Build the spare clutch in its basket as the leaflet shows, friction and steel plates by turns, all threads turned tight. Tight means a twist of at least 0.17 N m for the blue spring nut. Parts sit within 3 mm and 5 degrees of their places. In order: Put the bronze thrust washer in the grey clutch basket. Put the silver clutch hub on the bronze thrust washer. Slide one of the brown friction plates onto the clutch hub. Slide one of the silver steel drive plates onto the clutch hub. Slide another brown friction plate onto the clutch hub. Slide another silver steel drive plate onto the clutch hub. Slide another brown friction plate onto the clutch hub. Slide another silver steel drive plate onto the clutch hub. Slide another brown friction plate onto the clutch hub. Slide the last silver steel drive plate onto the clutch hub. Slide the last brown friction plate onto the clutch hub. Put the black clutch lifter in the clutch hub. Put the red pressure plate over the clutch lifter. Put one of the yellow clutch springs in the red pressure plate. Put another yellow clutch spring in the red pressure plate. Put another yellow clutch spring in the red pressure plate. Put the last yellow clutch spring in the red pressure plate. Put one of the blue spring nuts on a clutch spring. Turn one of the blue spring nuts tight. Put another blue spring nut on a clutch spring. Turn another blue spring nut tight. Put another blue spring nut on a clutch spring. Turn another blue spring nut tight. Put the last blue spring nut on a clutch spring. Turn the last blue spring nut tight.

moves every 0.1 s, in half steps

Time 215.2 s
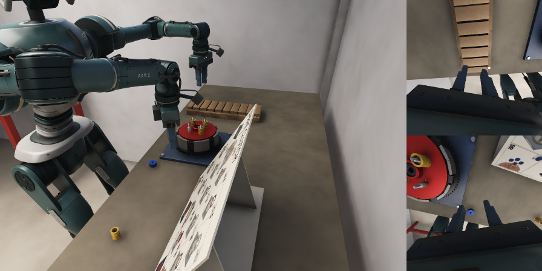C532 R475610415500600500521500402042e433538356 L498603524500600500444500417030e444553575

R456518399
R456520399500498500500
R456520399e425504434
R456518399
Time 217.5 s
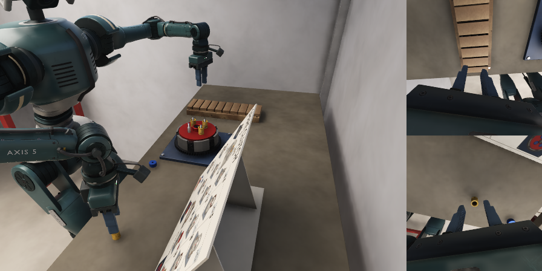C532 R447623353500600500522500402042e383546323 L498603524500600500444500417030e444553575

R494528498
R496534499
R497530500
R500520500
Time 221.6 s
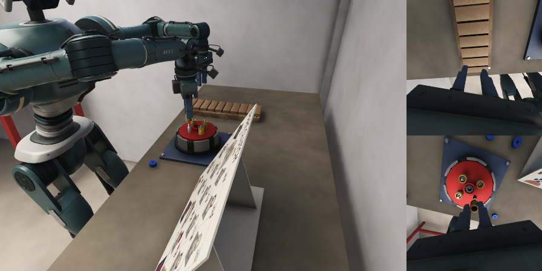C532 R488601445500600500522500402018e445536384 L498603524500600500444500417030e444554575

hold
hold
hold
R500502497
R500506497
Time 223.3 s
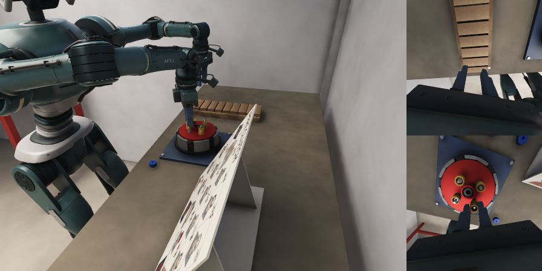C532 R488608444500600500522500402018e446539384 L498603524500600500444500417030e444554575

R500510500
R500510500
R500510500
R500510500
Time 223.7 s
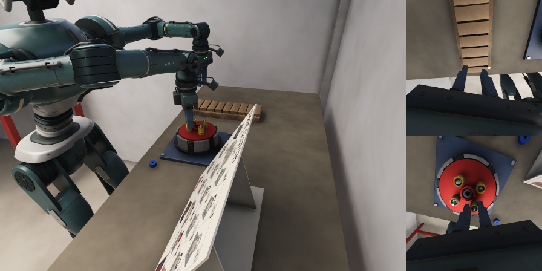C532 R488610444501600500522500402018e446541384 L498603524500600500444500417030e444554575

R500510500
R500508500
R500504500
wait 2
R500502500500500500528
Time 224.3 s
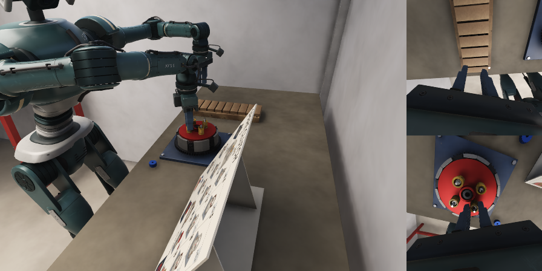C532 R488612444501600500522500402018e446541384 L498603524500600500444500417030e444554575

hold
hold
hold
hold
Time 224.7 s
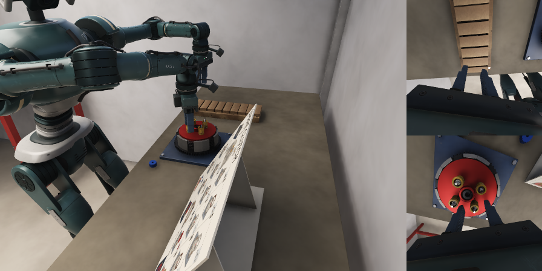C532 R488612444501600500522500402046e446542384 L498603524500600500444500417030e444554575

hold
R500494500
R500482500
R495472493500498500500
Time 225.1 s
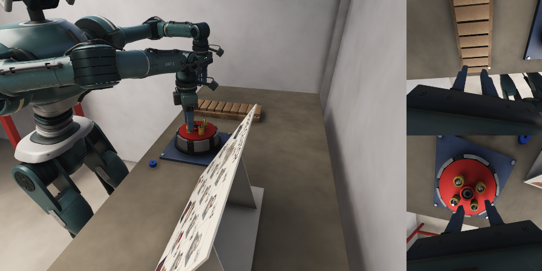C532 R488609444501600500522500402046e446541384 L498604524500600500444500417030e444554575

R490466481500494500500
R480472459500488500500
R469486435500480500500e476482433
R458502418500474500500e467486417
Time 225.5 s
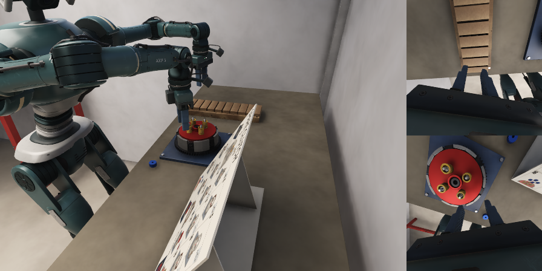C532 R483605434501600500533500406046e443537374 L498604524500600500444500417030e444554575

R452512407500472503500e457498406
R449518401500470503500e450506405
R450520400499470501500e444506410
R452518401500470500500e438508416
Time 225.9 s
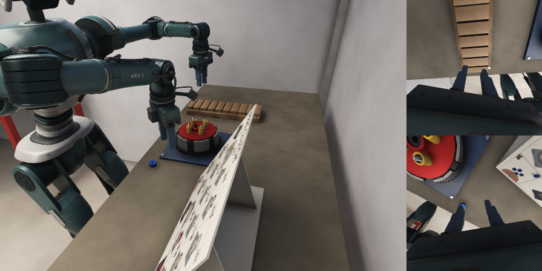C532 R472609412501600500553500415046e432537354 L498604524500600500444500417030e444554575

R452518401499470501500e433506422
R449518401499468501500
R449516401499468501500
R452518401500470500500
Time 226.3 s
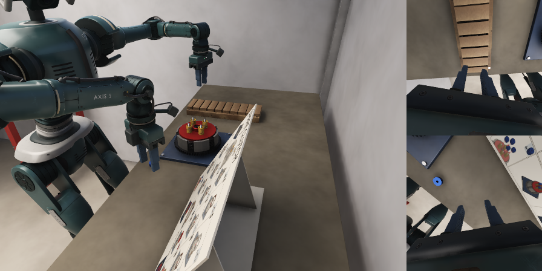C532 R461612391501600500571500430046e416539337 L498604524500600500444500417030e444554575

R452518401501470501500
R450518402500470503500e405510450
R450518402499470501500
R450518402499468501500
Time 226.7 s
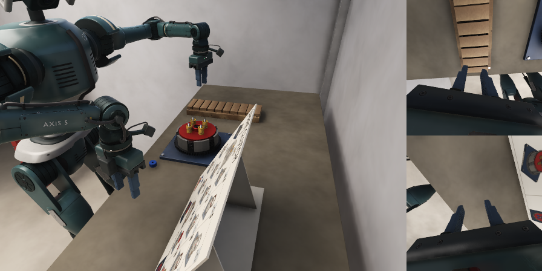C532 R450616370500600501585500448046e395543326 L498604524500600500444500417030e444554575

R450518400499468501500
R450518400500468500500
R450518400500470500500
R450518402499470501500
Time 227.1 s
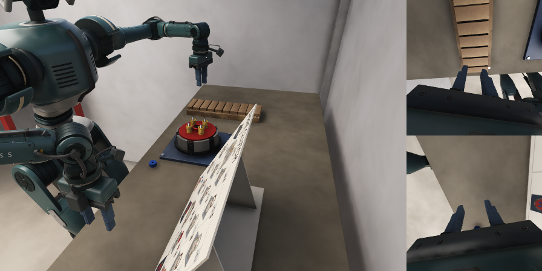C532 R440620348500600501595500468046e373548322 L498603524500600500444500417030e444554575

R450516402499468501500
R453516405500468500500
R456516411500472500500
R463514427500478500500
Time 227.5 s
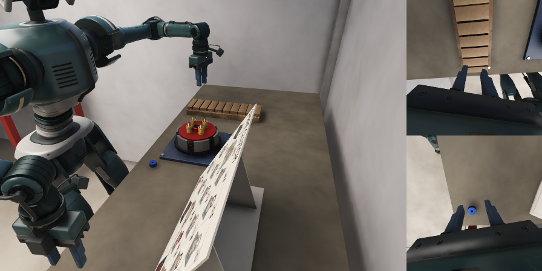C532 R430624328500600500599500489046e358552323 L498603524500600500444500417030e444554575

R474508451500484500500
R487504472500490500500
hold
hold
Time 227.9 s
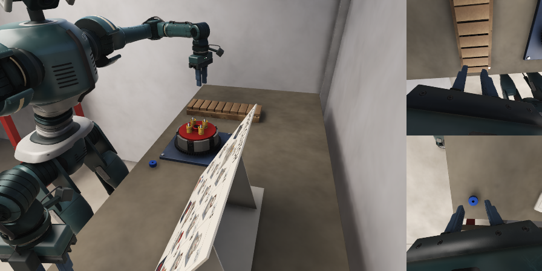C532 R427625323500600501600500496046e354553323 L498604524500600500444500417030e444554575

hold
R500500500
R500502500
R499508501
R497518503497500500500
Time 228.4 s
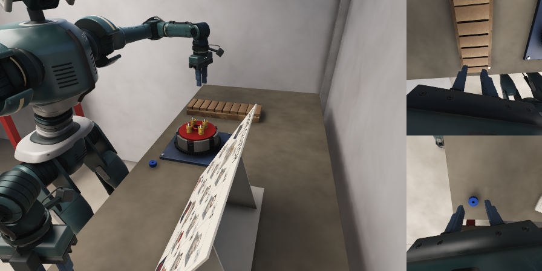C532 R427626323500600500600500496046e354553323 L498603524500600500444500417030e444554575

R497528503
R497536503
R499532501
R500522500
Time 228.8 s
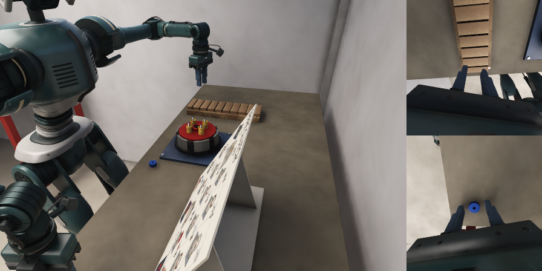C532 R427633323500600499600500496046e356553323 L498603524500600500444500417030e444554575

R500510500
hold
hold
R500500500500500500460
R500500500500500500460
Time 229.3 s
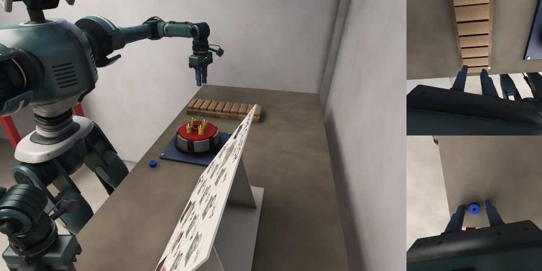C532 R426633323500600499600500496042e356553323 L498603524500600500444500417030e444554575

R500500500500500500460
R500500500500500500467
hold
hold
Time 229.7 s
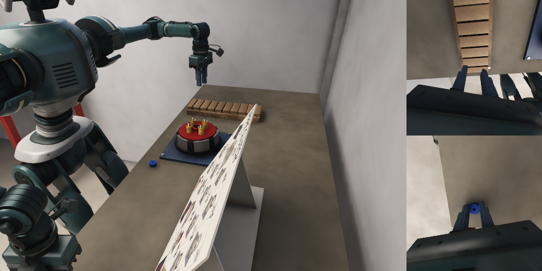C532 R426633323500600499600500496023e356553323 L498603524500600500444500417030e444554575

R500496500
R500488500
R505476507500496500500
R511464518500492500500
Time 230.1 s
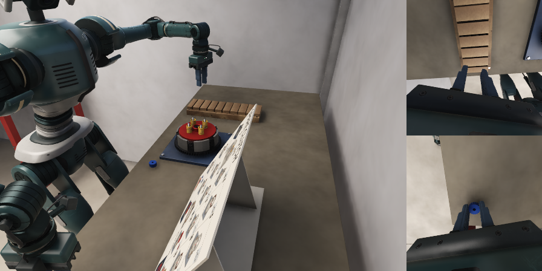C532 R427631324500600499600500497023e355553323 L498603524500600500444500417030e444554575

R522462536500484500500
R535468557500472500500e535486494
R544474577501462501500e555478492 Le501494501
R552478589501456501500e572480494
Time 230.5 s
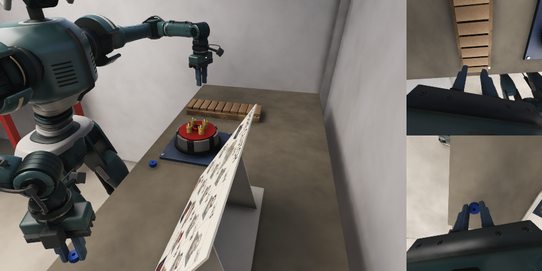C532 R434624335500600499599500516023e362550322 L498603524500600500444500417030e444553575

R554482593500454500500e582478498
R555482592501454499500
R557482593501456499500
R555482594503454500500
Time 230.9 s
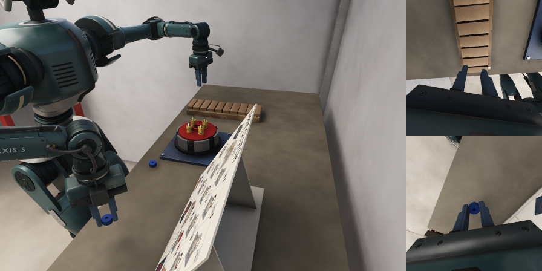C532 R445620356500600499588500548023e381546323 L498603524500600500444500417030e444554575

R555482594501454501500
R555482594500454500500e597478530
R555482594501454499500e593476537
R557480593501456499500
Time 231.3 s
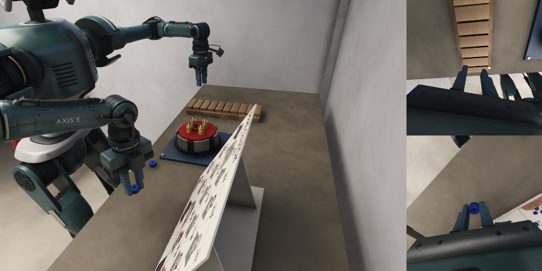C532 R457616376500600499566500575023e402542329 L498604524500600500444500417030e444554575

R555480592501456499500
R554482593500454500500
R555484594500454500500e583488566
R555482594501454499500
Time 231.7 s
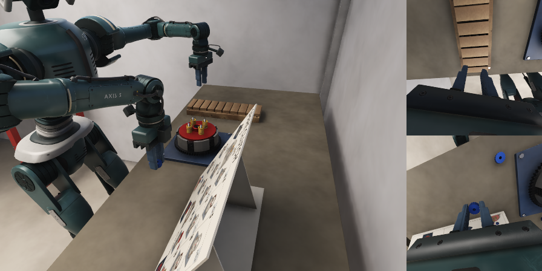C532 R469612397500600499536501593023e422539342 L498603524500600500444500417030e444554575

R557480593501454499500
R554482593501456501500
R554482593501456501500e559502581
R554482593501454499500e552498586
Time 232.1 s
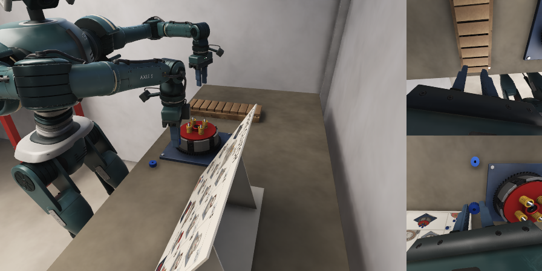C532 R481608417500600500503500600023e436539359 L498604524500600500444500417030e444554575

R555482594501454499500e547498592
R555480594501454499500
R555482592501454499500
R554484590501456499500
